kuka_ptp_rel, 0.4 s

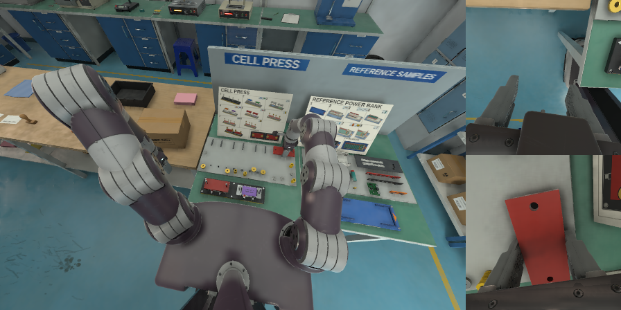R joints 2 68 13 59 0 40 88, 574 -211 846, 1 0 -100, 100 -1 1, 55. L joints 43 23 11 128 0 18 -52, 281 392 992, 1 0 -100, -16 -99 -1, 67. Torso joints 778. Base. Camera 11 12 1640, 52 9 -85, 16 -99 0

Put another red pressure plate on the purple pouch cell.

R: PTP_REL {A1 -1.23, A2 -10.07, A3 2.07, A4 8.23, A5 -0.07, A6 -0.25, A7 1.29}
R: GRIP(49.5)
L: PTP_REL {A1 0.16, A2 -0.08, A3 0.03, A4 0.11, A5 0.10, A6 -0.08, A7 -0.25}
